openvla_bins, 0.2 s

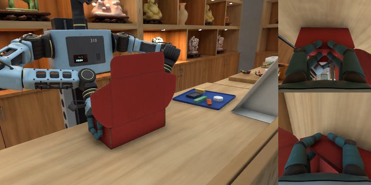R -121 138 629, 37 85 -37, -49 51 71, 12, tips 19 -14 131, 19 14 131, -19 15 131, -19 -14 131. L 50 37 777, -39 92 -9, 63 19 -75, 13, tips 19 15 131, 19 -14 131, -19 -14 131, -19 14 131. Base. Camera 342, -4 -96 -28

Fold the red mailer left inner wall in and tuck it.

128 128 128 128 128 128 28 128 128 128 128 128 128 128 128 128 128 128 128 127 131 128 132 129 123 29 128 128 128 128 128 128 128 128 128 128 128 128 128 128 128
